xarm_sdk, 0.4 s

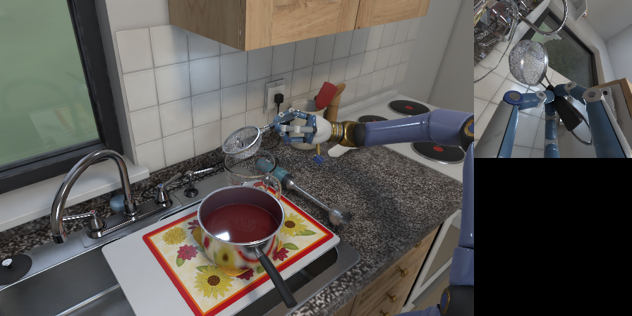R 435 -435 427, 96 22 16, -18 7 98, 8, tips 0 -6 139, 15 3 142, -14 3 143. Camera 432 411 856, 11 -83 -54, -99 -14 1
arm.set_servo_cartesian([435.1, -435.5, 426.8, 80.7, 6.2, 101.8])
arm.set_gripper_position(48)
arm.move_thumb(0.0, -6.3, 138.6)
arm.move_index(15.0, 2.6, 142.3)
arm.move_middle(-14.3, 2.7, 142.5)

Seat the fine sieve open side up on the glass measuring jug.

arm.set_servo_cartesian([429.1, -442.1, 413.1, 77.8, 0.6, 103.9])
arm.set_gripper_position(0)
arm.move_thumb(0.0, -5.3, 138.4)
arm.move_index(-8.1, -0.7, 130.1)
arm.move_middle(9.5, 0.2, 129.4)
